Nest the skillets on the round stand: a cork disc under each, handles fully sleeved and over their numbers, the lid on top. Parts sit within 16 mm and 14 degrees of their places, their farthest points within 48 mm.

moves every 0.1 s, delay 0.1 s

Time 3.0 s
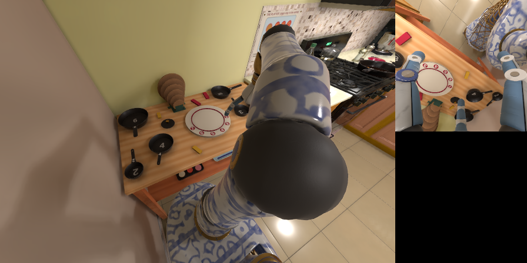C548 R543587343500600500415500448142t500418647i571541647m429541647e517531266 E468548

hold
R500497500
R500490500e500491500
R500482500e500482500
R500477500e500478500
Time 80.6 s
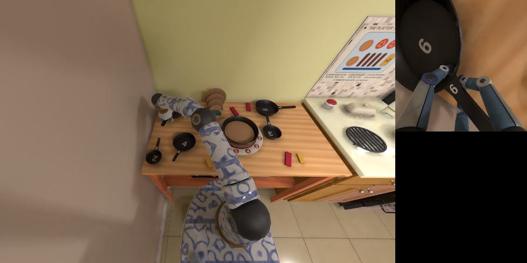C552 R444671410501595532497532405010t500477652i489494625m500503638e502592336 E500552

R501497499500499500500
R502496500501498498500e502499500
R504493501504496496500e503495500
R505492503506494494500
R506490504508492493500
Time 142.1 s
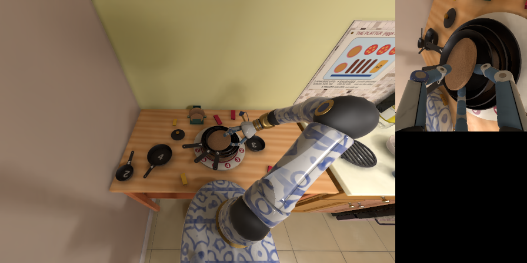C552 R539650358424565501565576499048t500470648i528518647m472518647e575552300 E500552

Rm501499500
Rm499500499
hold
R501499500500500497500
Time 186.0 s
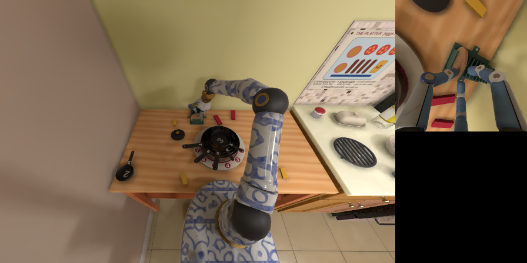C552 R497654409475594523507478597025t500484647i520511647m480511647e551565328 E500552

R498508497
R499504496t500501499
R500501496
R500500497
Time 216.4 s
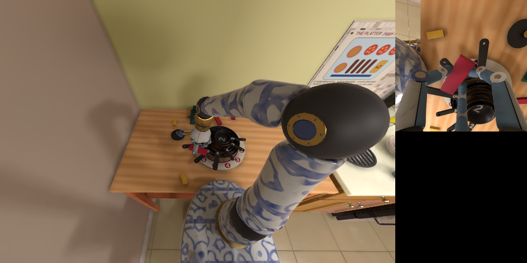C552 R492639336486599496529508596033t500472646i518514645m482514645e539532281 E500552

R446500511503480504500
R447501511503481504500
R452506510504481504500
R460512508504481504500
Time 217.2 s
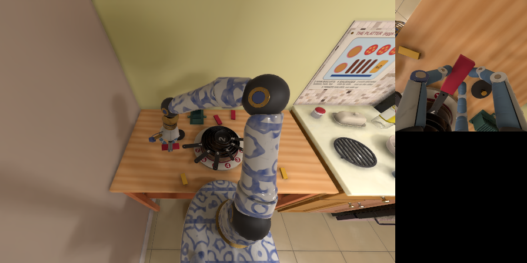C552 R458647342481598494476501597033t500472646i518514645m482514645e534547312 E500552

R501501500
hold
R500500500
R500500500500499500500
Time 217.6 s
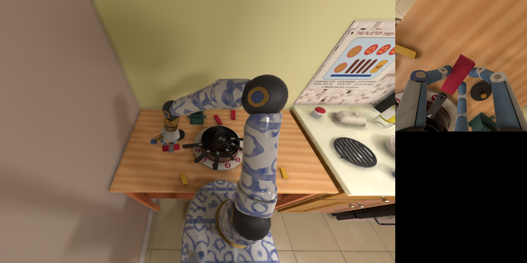C552 R458649343480598495474500597033t500472646i518514645m482514645e534547312 E500552

hold
R500499500
hold
hold
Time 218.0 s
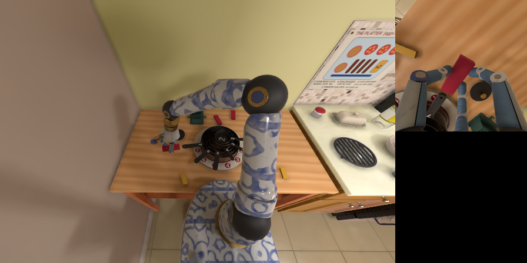C552 R458649343480598495473500596033t500472646i518514645m482514645e534547313 E500552

R503501501499501500500
R506502502498501499500
R509502503497501499500
R511503503497501499500
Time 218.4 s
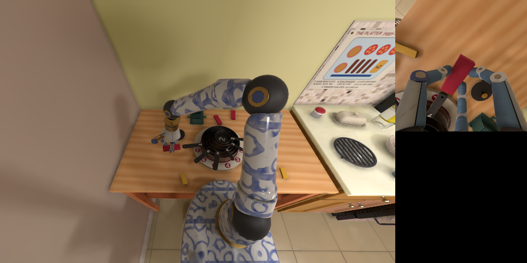C552 R459649343480598494474501597033t500472646i518514645m482514645e534547313 E500552

R512503503
R511502502
R508501502
R506501502i487490493
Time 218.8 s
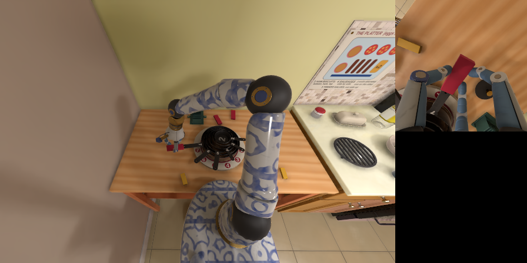C552 R464650344481598491475504597033t500472646i518513645m482514645e537548314 E500552

R504501501
hold
hold
R501499500
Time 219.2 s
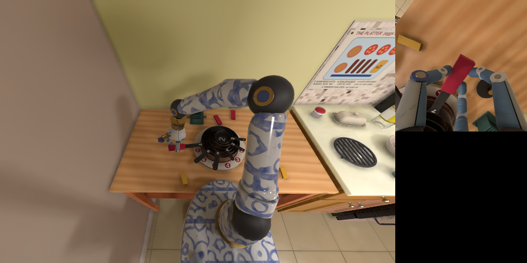C552 R465651345481598491475504597033t500472646i518513645m482514645e538548313 E500552

hold
hold
R505501501
R511502503
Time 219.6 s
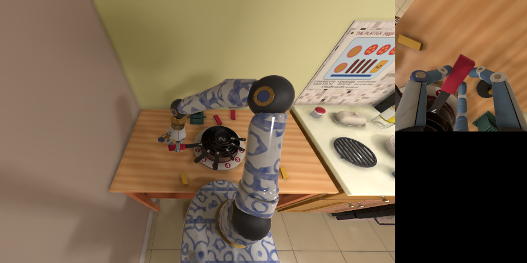C552 R466651345481598491475504597032t500472646i518513645m482514645e538548313 E500552

R518503504
R523504505
R525505506
R526505506m511487493
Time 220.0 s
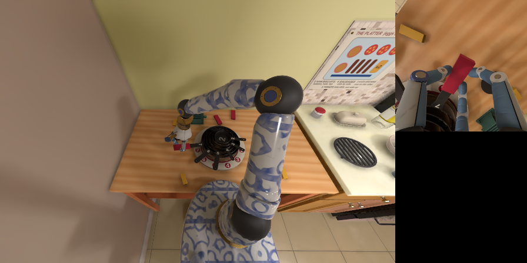C552 R473652346481598491475504597032t500472646i518513645m483514645e542547312 E500552

R524504506
R520503505e513502500
R515501503
R510500501
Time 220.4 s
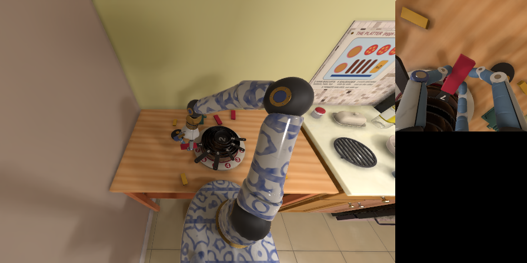C552 R482655349481598491475504597032t500473646i518514645m483514645e548548312 E500552

hold
R505499501
hold
Rm509486494
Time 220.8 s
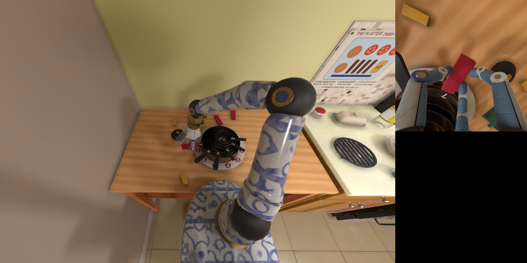C552 R483655349481598491475504597032t500473646i518514645m484514644e549548312 E500552

R504499500
hold
Rt500513496i490492495m508491496
Rt500504499i497497499m502496499
Rt500499500i501500500m499500500
Rt500499500i501500500m499500500
Rt500498500i501500500m498500500
Rt500498500i501500500m496500500
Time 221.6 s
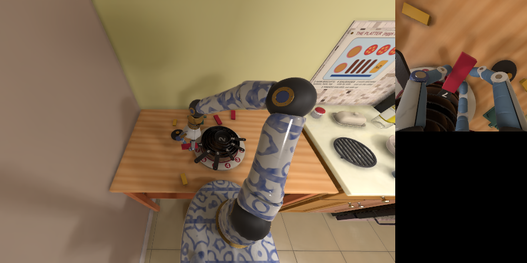C552 R484655349481598491475504597035t500471647i520516646m484516645e549548311 E500552

Rt500494499i505502499m491502500
Rt500496499i508502500m488502501
Ri509502501m487502502
Ri506500501m493500501
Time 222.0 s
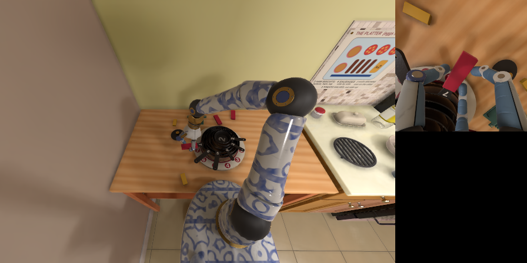C552 R484655349481598491475504597046t500466646i524517645m477517645e549548311 E500552

R500499500i502500501m498500501
R500492500
R500485500m501499500
R500481499t500500501
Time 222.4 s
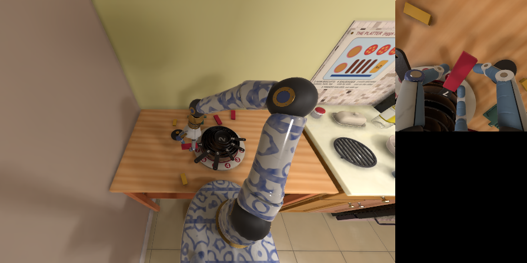C552 R484653349481598491475504597053t500466646i530518647m470518647e549547310 E500552

R500480500
R500487500
hold
hold
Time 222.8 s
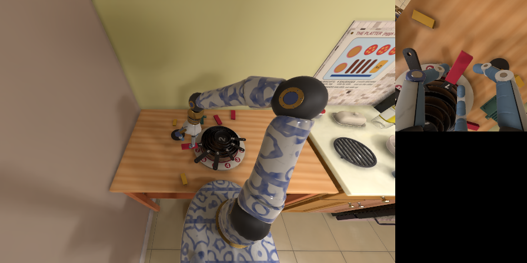C552 R484646349481598492475503597052t500466647i529518647m471517646e549545307 E500552

hold
R504500506499503499500t500498500i502501500m498501500
R510500514499508498500t500492500i507504500m493504500
R516500523499513498500t500489500i510505500m490505500
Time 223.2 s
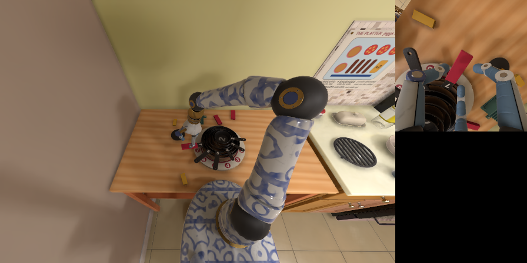C552 R485646350481598491477504597053t500466647i530518647m470517646e549545307 E500552

R520499528498516497500i508504500
R522499531498518496500
R522500532498518496500
R523500531499518496500e502509511
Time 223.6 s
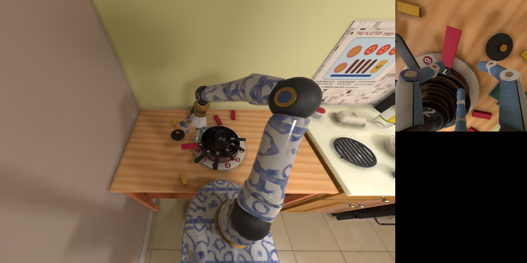C552 R493646362484598492500508600073t500455647i538522647m461522646e549547310 E500552

R523499531499518496500
R522499531499518496500
R521500531500518497500
R522500531500518497500
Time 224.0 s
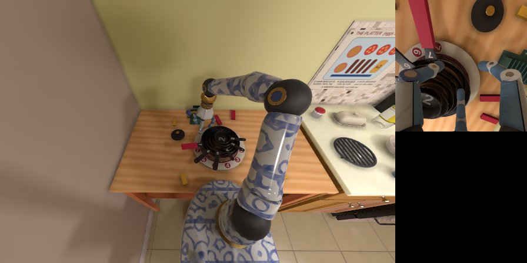C552 R503646375487599493527510596074t500455647i539522647m461522646e550551315 E500552

R523500531500518496500
R522500531500518496500
R522501531500518497500
R521504530500518497500
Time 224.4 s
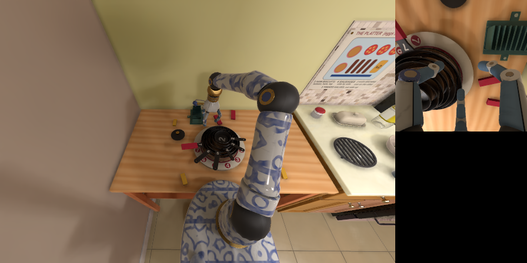C552 R513646389491599495553509584074t500455647i539522647m461522646e549556321 E500552

R521508529501519497500
R519512527501519497500
R519515526501518497500
R518519526501518497500e498525517
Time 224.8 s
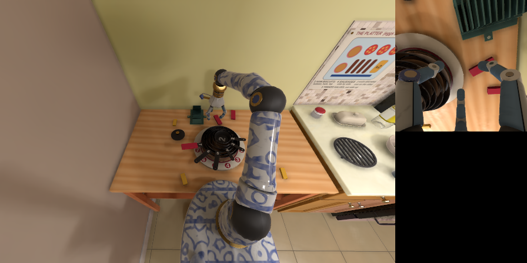C552 R522649402494600497575507566074t500455647i539522647m461522646e547564328 E500552

R517522524501518497500e498527517
R516525523501518497500
R515525522502518497500
R512522518502515498500
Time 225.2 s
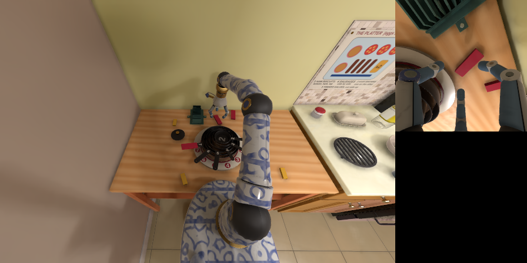C552 R530659413498600498590503543074t500455647i539522647m461522646e546577336 E500552

R510516514501511499500
R505509508501506499500
R501503503
hold
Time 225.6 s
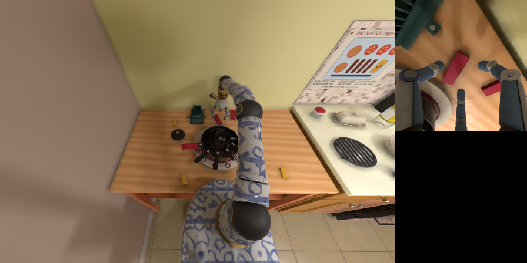C552 R534666419500600500596500527074t500455647i539522647m461522646e544586340 E500552

R501500500
hold
hold
hold
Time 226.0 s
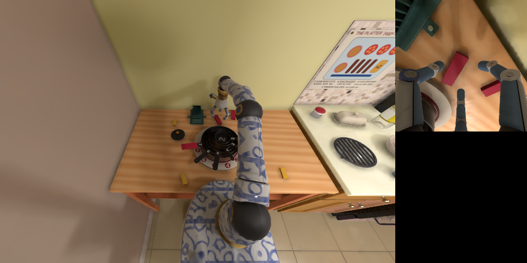C552 R534666419500600500596500527074t500455647i539522647m461522646e544586340 E500552

R499504498500499500500t500506500i495497500m505498500
R498509496500498500500t500512500i490494500m510495500
R498513497500498500500t500513500i490494500m510494500
R499514497500498500500t500513500i489494500m510494500
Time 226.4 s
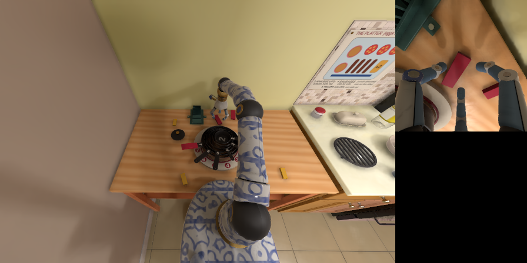C552 R533669418500600500596500529060t500463647i533519647m466519646e544585340 E500552

R500512498t500513500i489494500m510494500
R500508499t500513500i489494500m510494500
R500505500t500499499i489493500m501499500
Rt500507496i494495496m506496497
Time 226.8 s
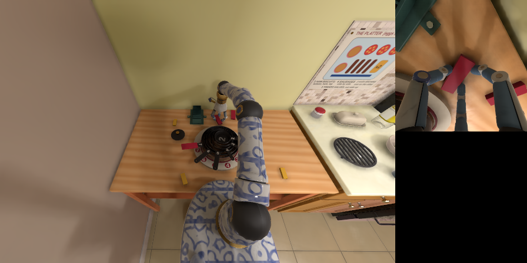C551 R533673418500600500595500530040t500473648i524515648m475515647e545586340 E500552

Rt500514494i488490493m513491494
Rt500520492i485488490m518488491
Rt500519493m515488493
Rt500518493m513488493
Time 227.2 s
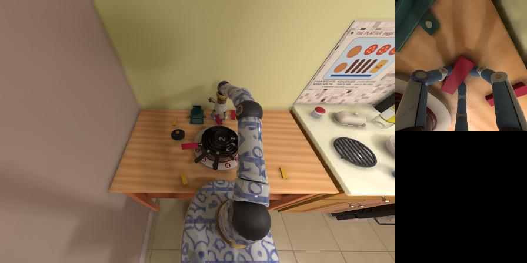C552 R533673418500600500595500530035t500473646i520514646m479514645e545587340 E500552

Ri488487493m511488494
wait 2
R501496500
R501487500500499500500i489486493m511487494
R500473500500495500500
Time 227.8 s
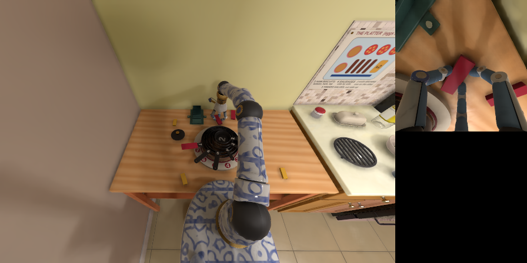C552 R533673418500600500595500530035t500473647i520514645m479514645e545586340 E500552

R500461499499490500500i489485493m510486493
R500454499499486501500t500518493i485489492m514490493
R499451499499483502500
R497454494498481502500
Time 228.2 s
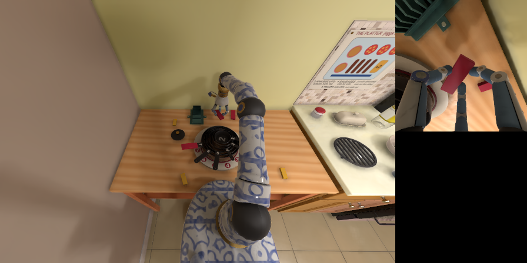C552 R533657418499600500590501543035t500472647i520514645m479514645e544581338 E500552

R494460489498480501500
R491470481499481501500e507476487
R487478473499481502500e511469481
R483486465499481502500e511465476
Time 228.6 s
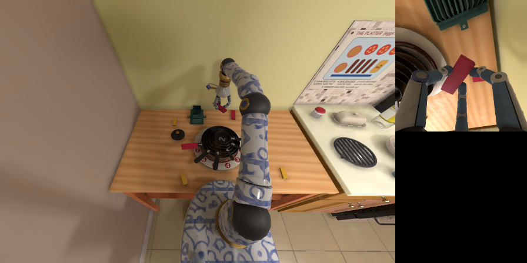C552 R531640413497600498574504567034t500473647i519515645m480514645e545573333 E500552

R479494459499481502500
R477498455498481502500
R477500454498482503500
R476501453499482503500
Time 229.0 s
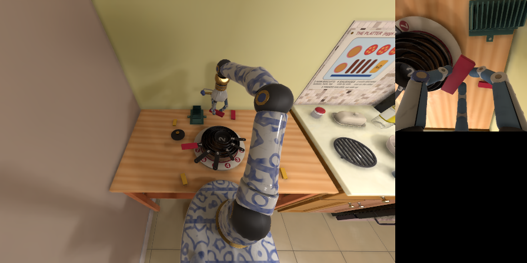C552 R522636396496600496552506585034t500473647i519515645m480514645e549558322 E500552

R477500453499481503500
R477500453499481503500
R477500454499481503500e501483476
R476500454499481503500e501485477
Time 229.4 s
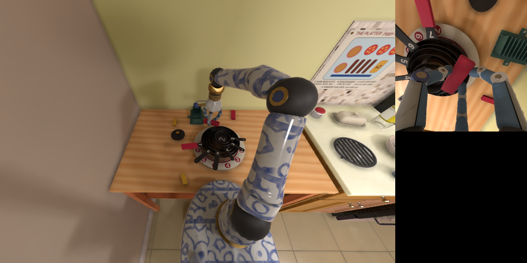C552 R512636375493600494525508596034t500473647i519515645m480514645e549546309 E500552

R476501454499481503500
R476501454499482503500
R476500453499481504500
R477500453499481504500
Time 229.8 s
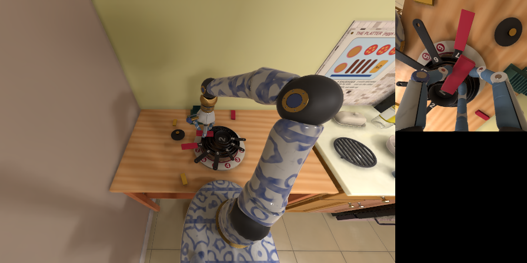C552 R502637355492599492497508600034t500473647i519514645m480514645e547539298 E500552

R477500454499482504500
R476500454500482504500e492490476
R476500454500481504500e491491475
R477500454500481504500
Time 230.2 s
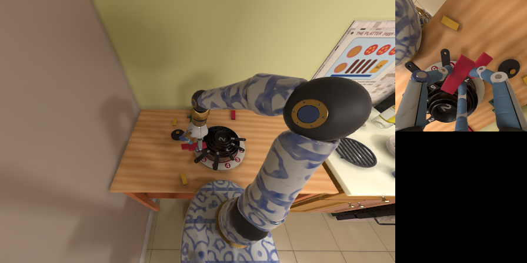C552 R491637335489599490468506595034t500473647i519514645m480514645e543534286 E500552

R477501455500482504500
R479507460500482504500
R483513467500482504500i487487493m513488493
R490519482500484504500e508504518
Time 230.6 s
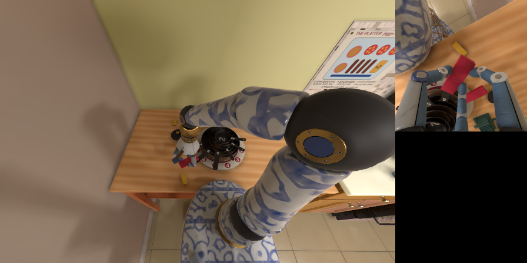C551 R482638316488599488443503582034t500473647i519514645m480514645e536530275 E500552

R496522494500488504500e510507529
R499516499499494503500e506506523
R500506500499498501500i486489492m513489493
R500501500
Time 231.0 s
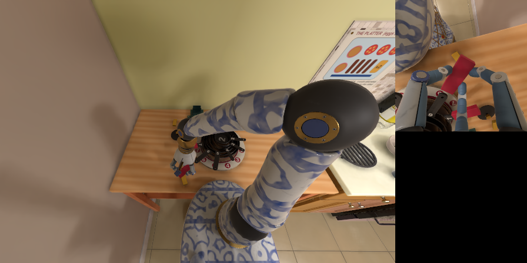C552 R479646310485598485429500570034t500473647i519514645m480514645e539532282 E500552

hold
hold
hold
R502500502500500499500
